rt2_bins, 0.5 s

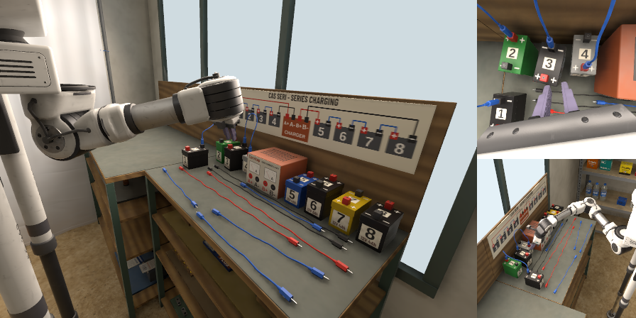R 805 137 169, 43 14 -89, 31 -95 0, 21. Base. Camera 236 -636 410, 59 74 -33, 79 -61 4

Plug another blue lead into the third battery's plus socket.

0 83 109 116 111 176 174 207 128 128 128
